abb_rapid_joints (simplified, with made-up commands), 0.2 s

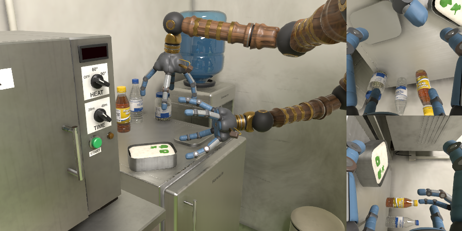R joints 79 43 -131 119 -59 -18 136, 603 18 977, 74 67 -4, 49 -51 71, 195, tips 0 -110 179, 110 0 179, 0 110 179, -109 0 179. L joints -65 76 80 83 -69 -90 -77, 755 -81 1048, 15 -6 -99, -47 87 -13, 187, tips 0 103 179, 103 0 179, 0 -103 179, -103 0 179. Torso joints 409. Camera 62 854 1352, 55 -77 -32, -81 -58 0
T_ROB_R: MoveAbsJ [78.7,43.0,-131.2,119.1,-59.2,-18.1,135.5], v10, fine, tool0;
T_ROB_R: g_MoveTo 195.4;
T_ROB_R: Set_thumb [0.0,-109.6,178.9];
T_ROB_R: Set_index [109.5,0.0,178.9];
T_ROB_R: Set_middle [0.0,109.5,178.9];
T_ROB_R: Set_ring [-109.5,0.0,178.9];
T_ROB_L: MoveAbsJ [-64.8,76.0,80.2,83.1,-68.8,-90.4,-77.2], v10, fine, tool0;
T_ROB_L: g_MoveTo 186.6;
T_ROB_L: Set_thumb [0.0,103.2,178.9];
T_ROB_L: Set_index [103.0,0.0,178.9];
T_ROB_L: Set_middle [0.0,-103.0,178.8];
T_ROB_L: Set_ring [-103.0,0.0,178.8];
Set_torso [408.9];

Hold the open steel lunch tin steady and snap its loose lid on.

T_ROB_R: MoveAbsJ [78.9,42.9,-131.3,119.0,-59.4,-17.9,135.6], v10, fine, tool0;
T_ROB_R: Set_index [109.4,0.0,179.0];
T_ROB_R: Set_middle [0.0,109.4,179.0];
T_ROB_R: Set_ring [-109.4,0.0,179.0];
T_ROB_L: MoveAbsJ [-63.9,74.6,80.5,76.7,-68.7,-89.8,-80.5], v300, fine, tool0;
T_ROB_L: g_MoveTo 186.2;
T_ROB_L: Set_thumb [0.0,103.1,178.9];
T_ROB_L: Set_index [103.2,0.0,179.4];
T_ROB_L: Set_middle [0.0,-103.2,179.4];
T_ROB_L: Set_ring [-103.2,0.0,179.4];
Set_torso [409.7];
